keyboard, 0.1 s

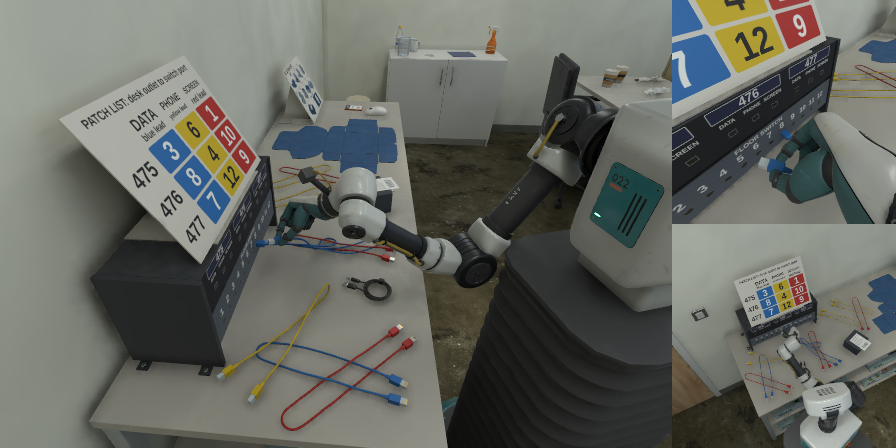R -124 515 670, -58 77 -27, -39 4 92, 3, tips 16 33 124, 16 58 125, 7 45 62, -11 43 56, -22 42 51. Base. Camera 683, 0 58 81, 100 0 0

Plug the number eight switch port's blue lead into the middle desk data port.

> a2 r5 s2 e4 x3
